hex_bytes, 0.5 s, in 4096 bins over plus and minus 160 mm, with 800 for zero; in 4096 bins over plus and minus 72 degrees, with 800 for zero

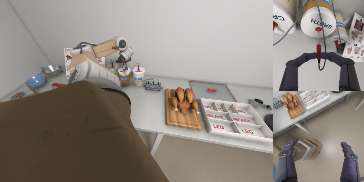R 365 233 -246, 19 85 50, 78 18 -60, 126, tips 0 -74 146, 0 74 147. L -108 410 759, -20 64 74, -96 2 -27, 7, tips 0 13 130, 0 -10 131. Base. Head 67 45. Camera 645, 0 70 71, 100 0 0

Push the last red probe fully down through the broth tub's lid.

80280480280080080000080080080080080080085A7FE848800800800FFF800800800800800800800800800800800
